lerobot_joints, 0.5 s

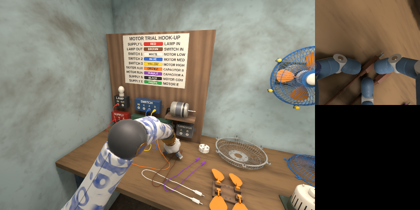R joints 53 28 46 103 -35 26 78, 625 -154 9, 56 -8 -83, 30 -91 29, 21, tips 0 -19 132, 16 9 132, -16 9 133. Torso joints 326. Base. Camera -66 -306 547, 88 35 -33, 37 -93 2
{"j1.pos": 53.1, "j2.pos": 27.9, "j3.pos": 46.0, "j4.pos": 102.5, "j5.pos": -35.4, "j6.pos": 26.0, "j7.pos": 77.9, "grip.pos": 15, "thumb_x.pos": 0.0, "thumb_y.pos": -18.5, "thumb_z.pos": 132.2, "index_x.pos": 16.4, "index_y.pos": 9.3, "index_z.pos": 132.3, "middle_x.pos": -16.1, "middle_y.pos": 9.1, "middle_z.pos": 132.7, "t1.pos": 326.4, "forward.pos": 0.0, "left.pos": 0.0, "turn_left.pos": 0.0}

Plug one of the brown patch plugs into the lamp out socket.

{"j1.pos": 52.0, "j2.pos": 28.5, "j3.pos": 44.8, "j4.pos": 102.6, "j5.pos": -36.2, "j6.pos": 25.2, "j7.pos": 78.6, "grip.pos": 9, "thumb_x.pos": 0.0, "thumb_y.pos": -12.8, "thumb_z.pos": 132.4, "index_x.pos": 12.4, "index_y.pos": 7.3, "index_z.pos": 132.3, "middle_x.pos": -11.6, "middle_y.pos": 6.6, "middle_z.pos": 132.3, "t1.pos": 326.1, "forward.pos": 0.0, "left.pos": 0.0, "turn_left.pos": 0.0}
